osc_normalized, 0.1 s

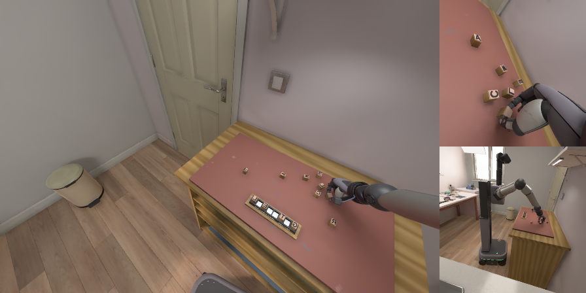R 555 -244 891, 0 0 -100, 97 24 0, 8, tips 13 24 104, 13 52 105, 5 37 59, -8 34 53. Base. Head 23 45. Camera 126 30 1438, 65 28 -71, 40 -92 0

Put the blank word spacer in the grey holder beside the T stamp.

[0.000, 0.000, 0.000, 0.000, 0.000, 0.000, 1.00, 0.000, 0.000, 0.000, 0.000, 0.000, 0.000, 0.000, 0.000, -0.010, 0.000, 0.000, 0.000, 0.000, 0.000, 0.000, 0.000, 0.000]
